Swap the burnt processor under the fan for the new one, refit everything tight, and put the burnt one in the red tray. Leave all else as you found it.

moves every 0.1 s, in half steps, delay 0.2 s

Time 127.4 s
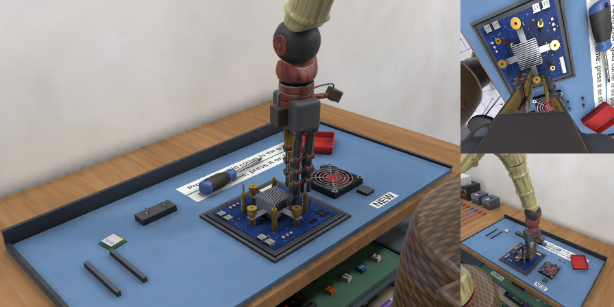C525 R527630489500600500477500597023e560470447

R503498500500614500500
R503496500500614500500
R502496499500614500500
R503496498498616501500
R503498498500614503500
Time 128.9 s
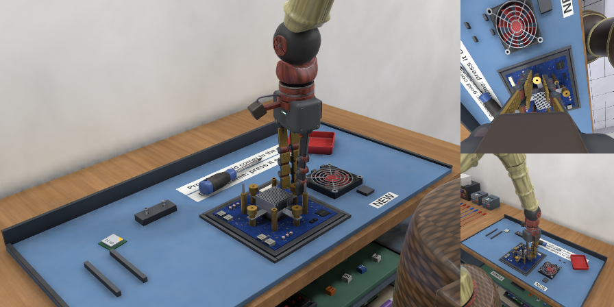C525 R527631488500600500534500406023e559470447

R502496499500614500500
R502498499500608500500
R501498502500568500500
R503498500500526500500
hold
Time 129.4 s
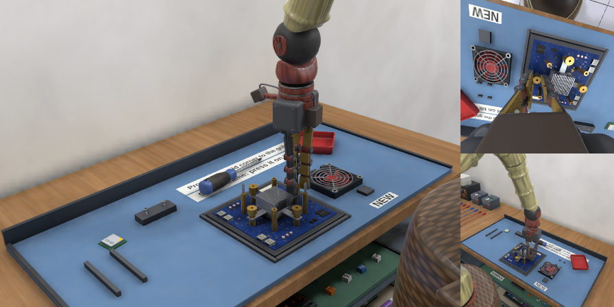C525 R527631488500600500438500422017e559470447

hold
hold
hold
R503496500500452500500
R503496500500406500500
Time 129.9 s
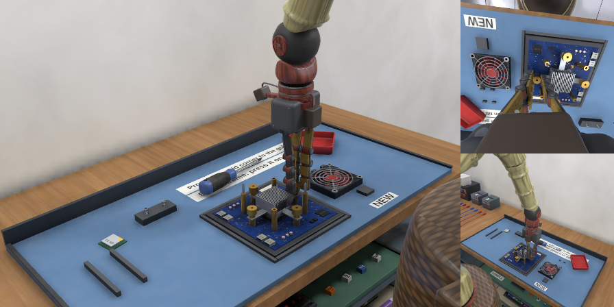C525 R527631488500600500436500423016e559470447

R503496500501386502500
R503496500501384502500
R503496500500384500500
R503496500502386499500
R503496500502386499500
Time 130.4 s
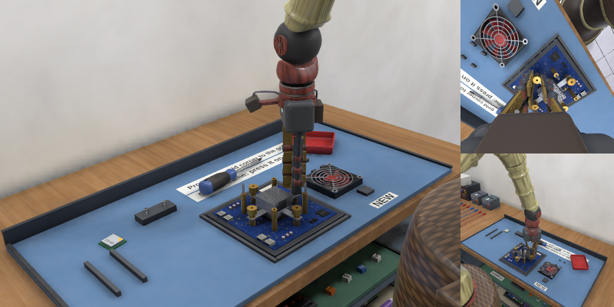C525 R527631488500600500516500401016e560470447

R503496500500386500500
R503496500501386502500
R503496500501386502500
R503496500502386499500
R502496499502386499500
